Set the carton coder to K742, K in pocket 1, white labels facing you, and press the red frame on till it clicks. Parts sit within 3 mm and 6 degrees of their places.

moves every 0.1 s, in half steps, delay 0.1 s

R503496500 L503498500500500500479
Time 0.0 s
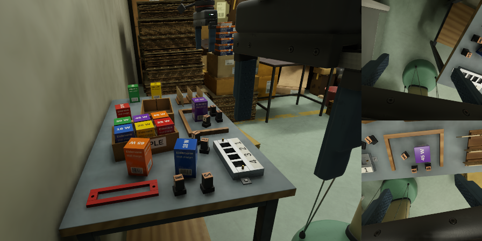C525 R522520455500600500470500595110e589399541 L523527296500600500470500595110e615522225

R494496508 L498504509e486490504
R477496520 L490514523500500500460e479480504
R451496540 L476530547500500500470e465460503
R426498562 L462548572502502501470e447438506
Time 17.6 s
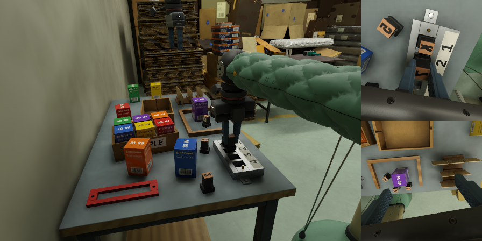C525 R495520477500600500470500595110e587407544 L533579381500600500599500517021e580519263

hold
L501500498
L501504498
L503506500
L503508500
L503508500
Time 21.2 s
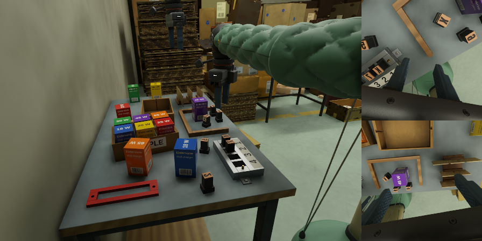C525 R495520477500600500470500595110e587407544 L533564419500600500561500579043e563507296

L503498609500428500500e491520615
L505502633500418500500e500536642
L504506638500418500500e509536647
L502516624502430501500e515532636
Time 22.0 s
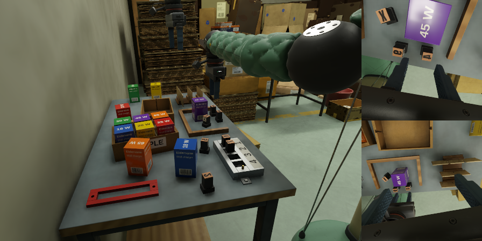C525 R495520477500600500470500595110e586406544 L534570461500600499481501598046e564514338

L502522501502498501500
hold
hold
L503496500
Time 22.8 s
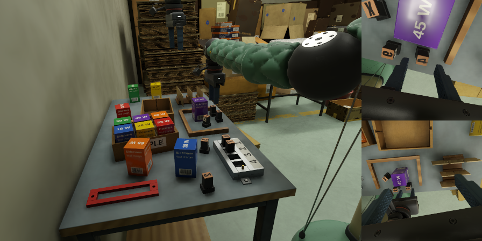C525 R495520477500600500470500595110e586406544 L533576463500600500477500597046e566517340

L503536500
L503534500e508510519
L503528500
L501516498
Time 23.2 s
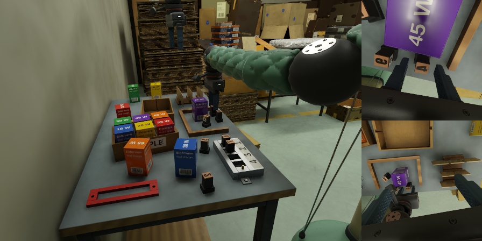C525 R495520477500600500470500595110e586406544 L533584463500600500479500598046e567520341

hold
hold
L503496500500500500460
L503498500500500500460
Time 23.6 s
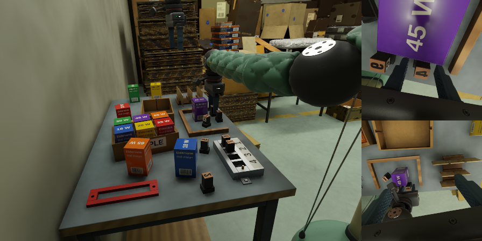C525 R495520477500600500470500595110e586406544 L533586463500600500479500598046e568521341

L503498500500500500460
L502496497500500500477
hold
hold
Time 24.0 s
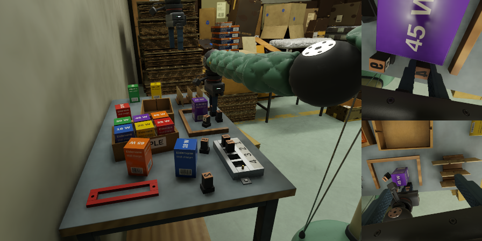C525 R495520477500600500470500595110e586406544 L533587463501600500479500598021e568521341

L503494500
L503476500
L502450497499502502500
L502418484500514500500
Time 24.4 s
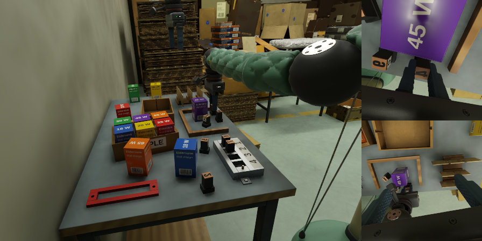C525 R495520477500600500470500595110e586406544 L533583463500600500479500598021e567521341

L503398467500528500500e473450473
L502400436500540500500e469444442
L504420404500550500500e474452416
L504446381501560498500e482462394
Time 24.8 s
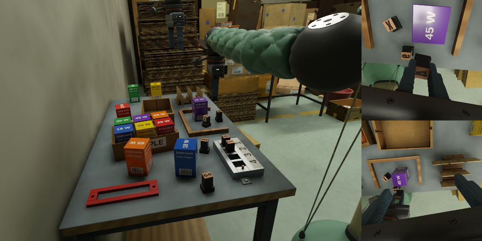C525 R495520477500600500470500595110e586406544 L533564453499600500502500600021e562511332

L505468371498566499500
L506486370498570499500
L505494364498574499500
L505500364498574499500e514472381
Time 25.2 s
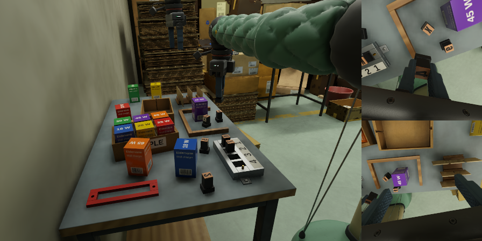C525 R495520477500600500470500595110e587407544 L534558426500600500550500587021e560503305

L505500361498572499500e520468381
L506502363498570499500e526470383
L506506363500566500500e533474384
L504518368500560500500e539482396
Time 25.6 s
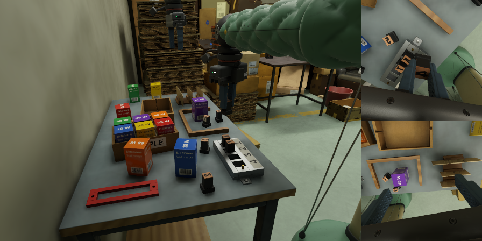C525 R495520477500600500470500595110e587407544 L534559397500600500587500550021e564497278

L504530376498552499500e543492407
L505552410498534499500e537512437
L506568441500520500500e527526465
L504562472500510500500
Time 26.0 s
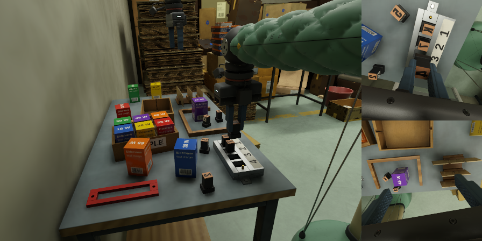C525 R495520477500600500470500595110e587407544 L535568374500600500598500519021e573494257

L502548491
L501534498
L503522500
L503508500
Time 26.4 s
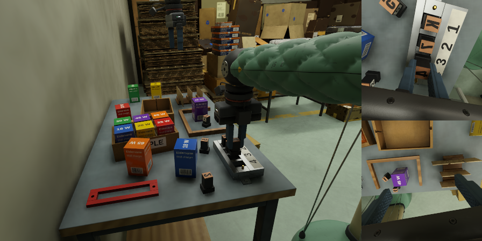C525 R495520477500600500470500595110e587407544 L535578372500600500599500516021e576500255

hold
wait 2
L501496498
hold
L503498500
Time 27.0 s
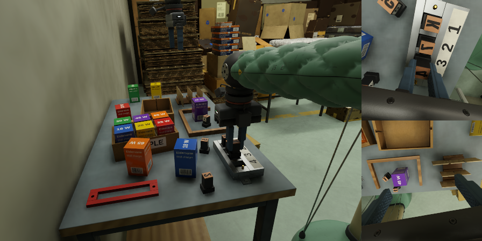C525 R495520477500600500470500595110e587407544 L535579372500600500599500517021e576500255

L503502500
L503504500
L501508498
L503508500
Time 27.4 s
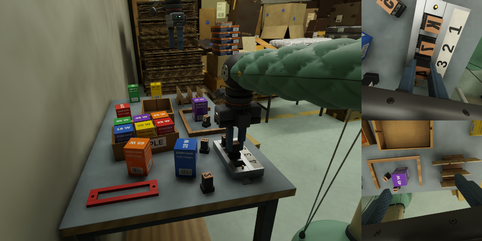C525 R495520477500600500470500595110e587407544 L535580372500600500599500517021e576501255

L503508500
L503508500
L504510498
L504510498
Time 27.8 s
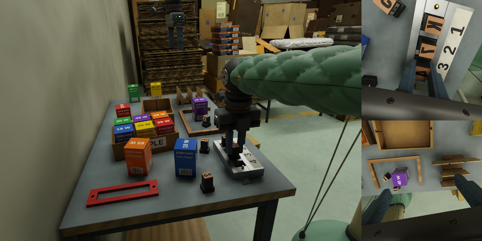C525 R495520477500600500470500595110e587407544 L535583372500600500599500517021e576502256

L501506498
L501502498
hold
hold
L501500498500500500515
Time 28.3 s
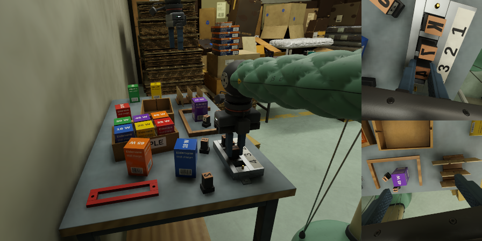C525 R495520477500600500470500595110e587407544 L535584372500600500599500517021e577503256

hold
hold
hold
L504496498
hold
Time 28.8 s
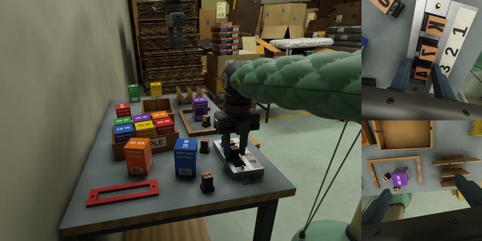C525 R495520477500600500470500595110e587407544 L534585372500600500599500517036e577504256

hold
hold
hold
L501474498
L500446497
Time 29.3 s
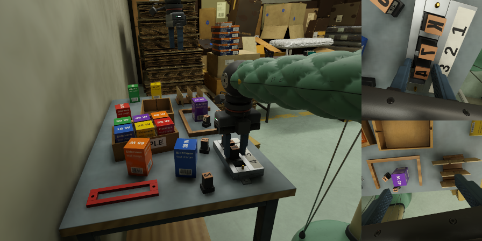C525 R495520477500600500470500595110e587407544 L535584372500600500599500517036e577503256

L486416482500498500500e490454490
L471404462500494500504e496444476
L443424430500492500500e507452465
L425466411500490500503e516474464
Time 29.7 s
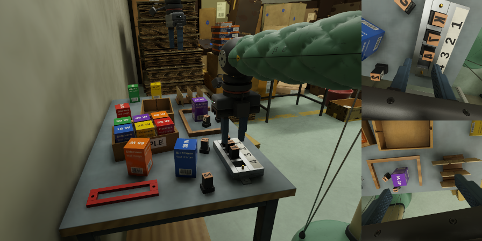C525 R495520477500600500470500595110e587407544 L531569368500600500598500519040e576494252

L420502407500488500500e518494471
L434526422500490500503e513510487
L460540448e507518498
L483542476
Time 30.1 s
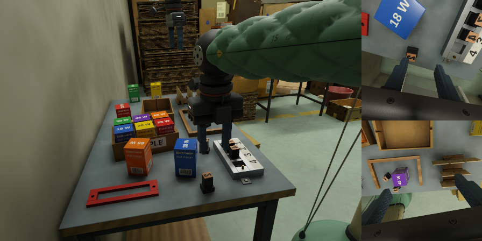C525 R495520477500600500470500595110e587407544 L515568350501600500597499526046e581491244

L496536492
L501522498
L503508500
hold
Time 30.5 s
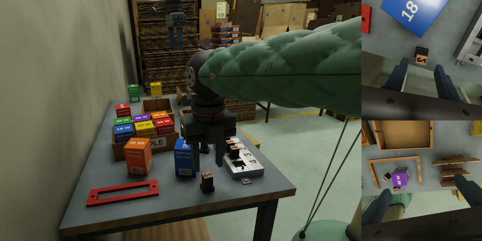C525 R495520477500600500470500595110e587407545 L512575347500600500596500526046e581494244

L501498498500498500500
hold
hold
L503512500502502501500
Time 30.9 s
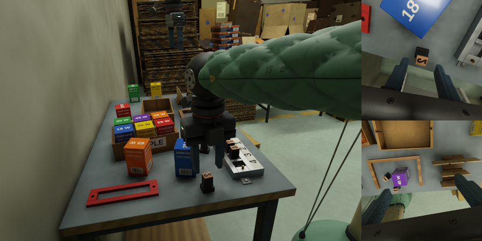C525 R495520477500600500470500595110e587407544 L512576347500600500596500527046e581495244

L503530500
L502540497
L501536498
L503528500
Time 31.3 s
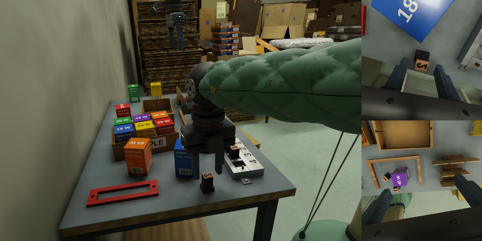C525 R495520477500600500470500595110e587407545 L512582347500600500596500526046e582498245

L503518500
hold
hold
hold
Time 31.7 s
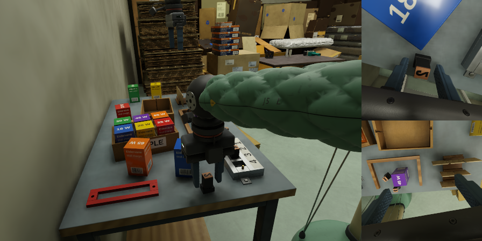C525 R495520477500600500470500595110e587407545 L512587347500600500596500526046e582501246

L503498500500500500460
L503498500500500500460
L501498498500500500460
L502496497500500500479
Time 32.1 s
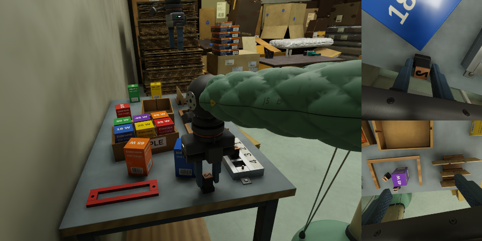C525 R495520477500600500470500595110e587407545 L512587347500600500596500526021e582501246

hold
L503498500
hold
hold
hold
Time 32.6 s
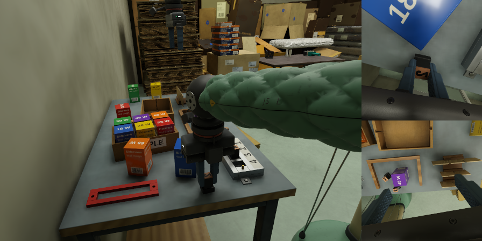C525 R495520477500600500470500595110e587407545 L512587347500600500596500526021e582501246

L503476500e491486505
L503448500
L508414503500502500500
L520392510500506500500
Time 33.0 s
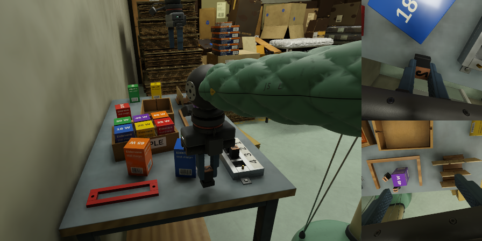C525 R495520477500600500470500595110e587407545 L512580347500600500596500526021e582497245

L545394527500508500500
L568414546500508500500e485462506
L585462560500508500500
L593508566500508500500
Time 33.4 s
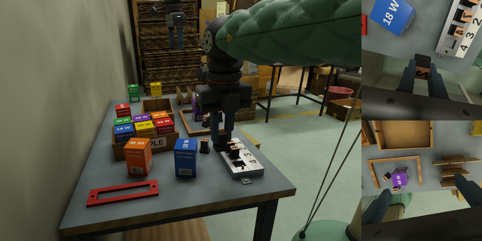C525 R495520477500600500470500595110e587407545 L523559355499600500598501521021e581488243

L574554551500506497500
L542574528501504498500
L520570510500502500500
L509552502
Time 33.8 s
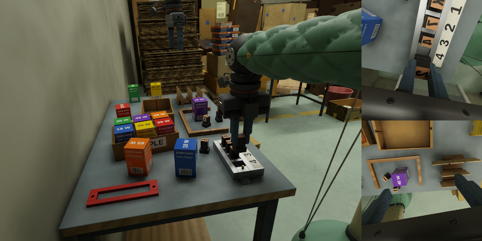C525 R495520477500600500470500595110e587407544 L536572364500600500599500517021e579495247

L504534498
L504522498e497510510
hold
L500498500
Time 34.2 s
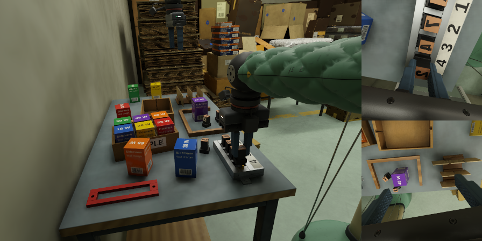C525 R495520477500600500470500595110e587407544 L536579364500600500599500517021e580499248

hold
hold
hold
L503500500
L503504500
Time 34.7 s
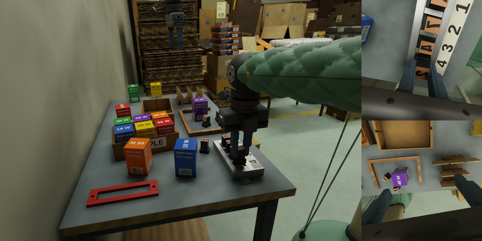C525 R495520477500600500470500595110e587407544 L536579364500600500599500517021e580499248

L503508500
L501508498
L504508498
L504508498
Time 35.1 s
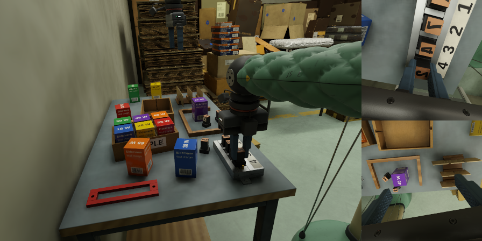C525 R495520477500600500470500595110e587407544 L536581364500600500599500517021e580500249

L503512500
L503510500
L504508498
L501504498
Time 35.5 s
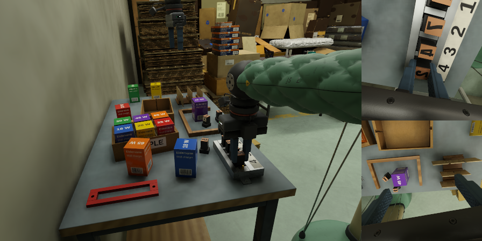C525 R495520477500600500470500595110e587407544 L536584364500600500599500517021e580501249

L501500498
hold
hold
L503500500500500500515
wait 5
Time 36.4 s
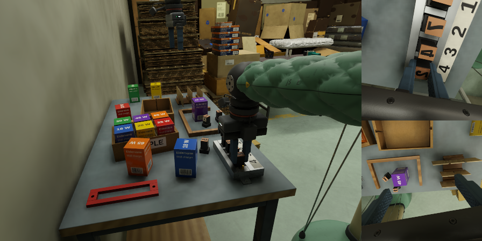C525 R495520477500600500470500595110e587407544 L536584364500600500599500517021e581502249

hold
hold
hold
hold
L502474497
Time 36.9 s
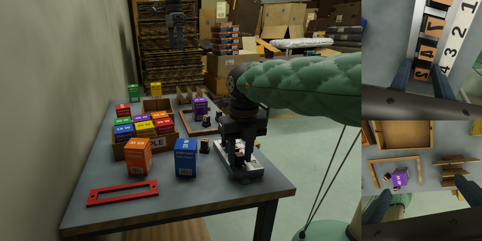C525 R495520477500600500470500595110e587407544 L536584364500600500599500517036e581502249

L498450496
L479426494500508500500
L455414490500522500510
L419426480500538500500e474440510
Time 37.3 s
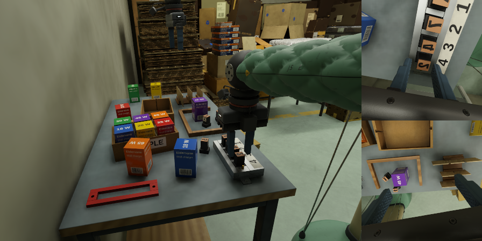C525 R495520477500600500470500595110e587407544 L534576364500600500599500514036e580497248

L390450472500552500520e471452523
L379474469500562500500e470470535
L377488469500568500530e471480541
L375496468502572501500e469484546
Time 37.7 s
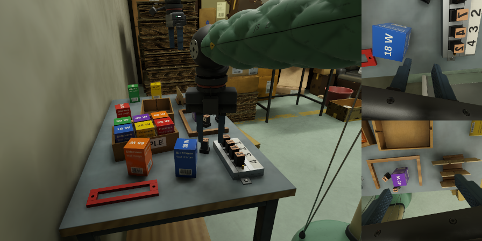C525 R495520477500600500470500595110e587407544 L512564359500600500597500478046e575486251

L376498466502576501500e467490555
L376500466500578503500e466498562
L374502467500576503500e462502574
L378514468499572502500e459510587
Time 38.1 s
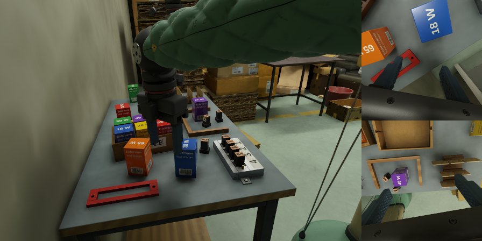C525 R495520477500600500470500595110e587407544 L485564352501600500571500430066e569483260

L384528470499566502500e461522599
L407546475500554503500
L438558482500540503500
L466558488500526503500
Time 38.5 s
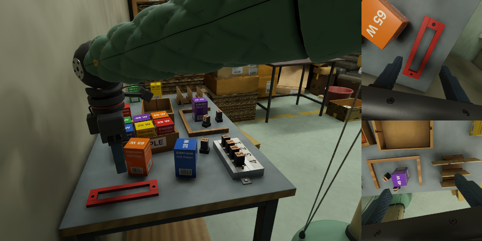C525 R495520477500600500470500595110e587407544 L460570346501600500530500405066e562485275

L487550494500514503500
L497534495
L497522498499502502500
L498510499
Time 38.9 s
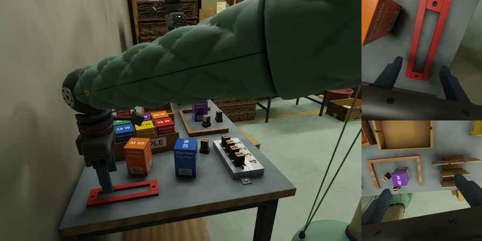C525 R495520477500600500470500595110e587407545 L455581345500600501518500402066e561492282

hold
hold
hold
L501518498
